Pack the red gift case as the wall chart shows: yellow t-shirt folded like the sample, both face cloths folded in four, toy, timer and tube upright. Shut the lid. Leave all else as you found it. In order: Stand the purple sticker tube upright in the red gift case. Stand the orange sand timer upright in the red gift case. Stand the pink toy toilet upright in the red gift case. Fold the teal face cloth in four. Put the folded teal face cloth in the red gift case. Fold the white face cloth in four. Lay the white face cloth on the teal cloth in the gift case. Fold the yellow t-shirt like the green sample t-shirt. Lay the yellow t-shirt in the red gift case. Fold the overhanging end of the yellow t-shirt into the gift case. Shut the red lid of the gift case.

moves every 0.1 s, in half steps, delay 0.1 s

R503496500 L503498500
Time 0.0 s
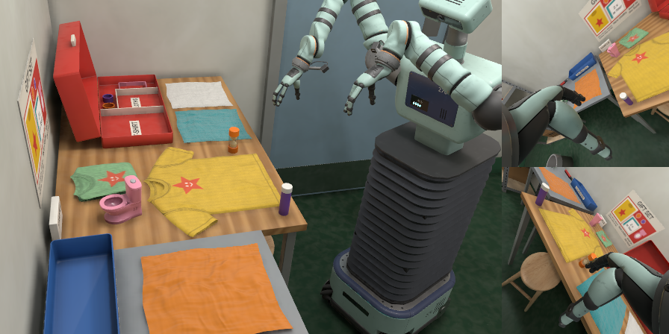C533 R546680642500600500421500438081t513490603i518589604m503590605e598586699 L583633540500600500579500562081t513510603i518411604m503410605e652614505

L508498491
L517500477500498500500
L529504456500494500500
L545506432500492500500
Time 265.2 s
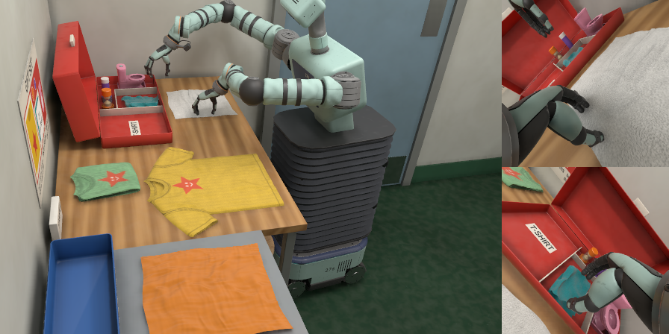C533 R426686692500600500408500461048t513509605i518569606m504569605e486639766 L471718682498600509599501511048t513491605i518431605m503430605e515659610

R552508487500498500500 L515502450496500499500m500499501
R554508486499496499500 L515502450496500496500
R555512484 L515502450
R555514484501496499500 L515502450497500497500
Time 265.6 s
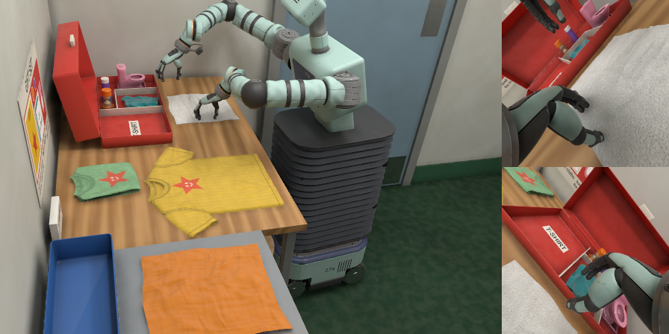C533 R438689689500600500409500460048t513509605i518569606m504569605e488639768 L473718672499600506599500511048t513491605i518431605m503430605e516658601

R555514484 L515502450
R554516486500496500500 L515502450497500497500
R551516486 L515502450m500500501
R549518487499498499500 L515502450499498499500
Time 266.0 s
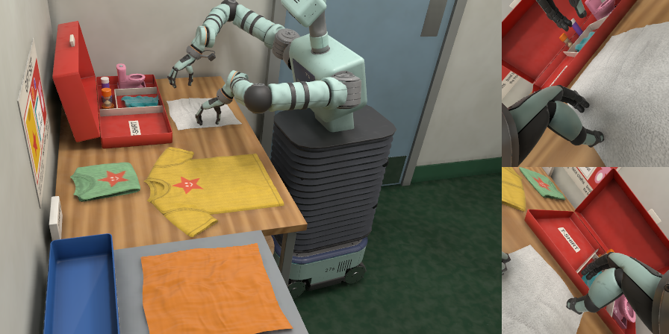C533 R449693686500600500410500457048t513509605i518569606m504569605e488639769 L476718662499600504599500510048t513491605i518431605m503430606e519657591

R547522490500498497500 L515502450499498499500
R544522490501498499500 L515502450497500497500
R541526490500498500500e493504490 L514502452497500497500m499500500e511504477
R540532491 L514502452e517496463
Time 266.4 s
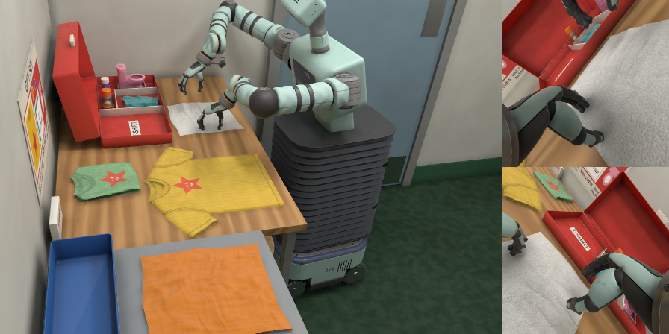C533 R458698684500600500410500456048t513509605i518569606m504569605e487640768 L478718652499600503599500511048t513491605i518431605m504430606e522657584

R537536491 L515502450499500499500
R534538491 L515502450496500499500
R534540494 L517502452
R531540494 L515502456
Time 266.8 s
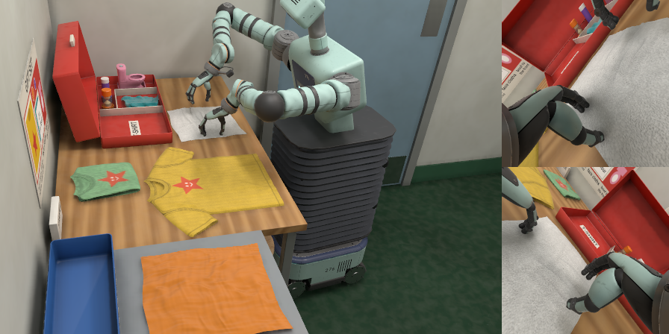C533 R465707683500600500410500456048t513509605i518569606m504569605e485643766 L481719642499600501599501510048t513491605i518431605m503430605e527655576

R524530496 L511502466
R514518497 L508502477499500499500
R507508499
hold
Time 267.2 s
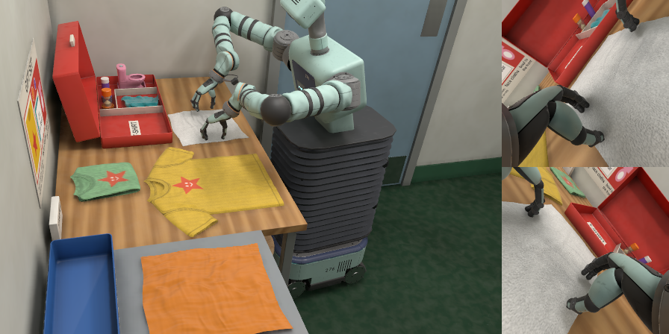C533 R470713682501600500410500456048t513509605i518569606m504569605e483647764 L483719636500600501599500510048t513491605i518431605m503430605e531655570

L503502497
hold
hold
R496498499
R490502499500498500500
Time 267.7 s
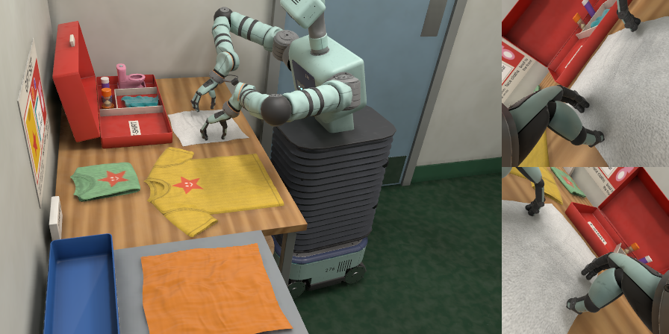C533 R469713682501600500410500456048t513509605i518569606m504569605e483647764 L483719636500600500599500510048t513491605i518431605m503430605e531655570

R483506497500496500500
R479508499500496500500
R484512499
R493514499501498501500
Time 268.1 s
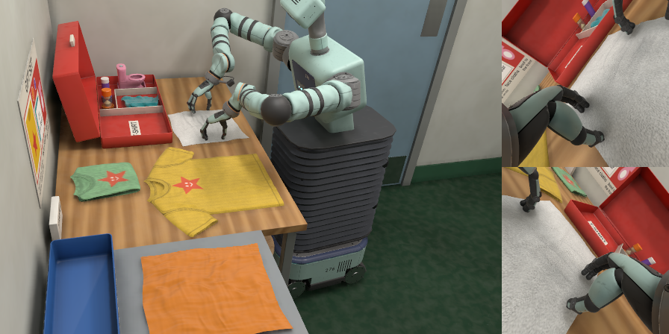C533 R465716682501600500412501453048t513509605i518569606m504569605e483649765 L483719636500600500599500510048t513491605i518431605m503431605e531655570

R499512499
R501512499
R503510500
R501504499
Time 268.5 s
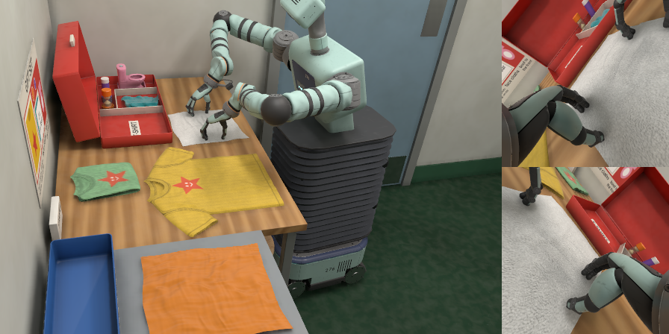C533 R465719682500600500412500453047t513509605i518569606m504569605e482651764 L483719636500600500599500510048t513491605i518431605m503430605e531655570

R501502499i500501500 Lt499500499
Rm499501500
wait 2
Rt500503500i500499500m500499500 Lt500497500i500502500m500501500
Rt500508500i500495500m500497500 Lt501492500i499505500m500503500
Rt501514499i500492499m500496500 Lt501486499i499508499m500504499
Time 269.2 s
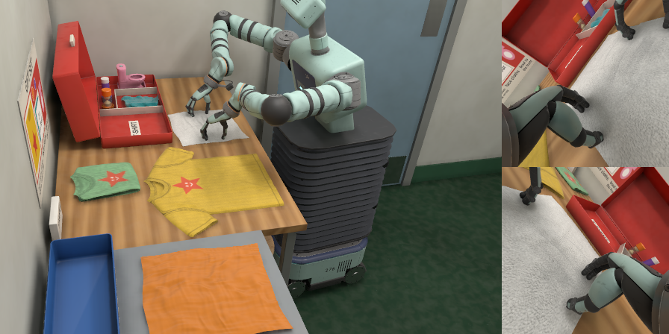C533 R464719682500600500412500453047t513509605i517568606m503569605e482651764 L483719636500600500599500510046t512490604i518431605m503430605e531655570

R503502500t501515498i500490499m500495500 Lt501486499i499509499m500505500
Rt501513498i500490499m500494500 Lt501488499i500509499m500506500
Rm500494499 Lm500506500
Rt500503500m500495500 Lt500495499i500505500m500506500
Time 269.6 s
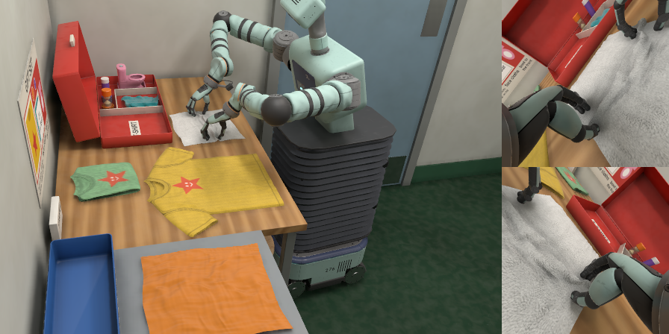C533 R464719682500600500412500453025t514524603i517560605m503563605e482651764 L483719636500600500599500510025t514476603i517441604m504435604e531655570

Rt499491502i500503501m500500501 Li500503500m500505500
Rt499493502i500502501m500500501 Lt500498500i500503500m500505500
Lt500498500i500503500m500504500
Rt499500500i500498500m500498500 Lt500498500i500503500m500504500
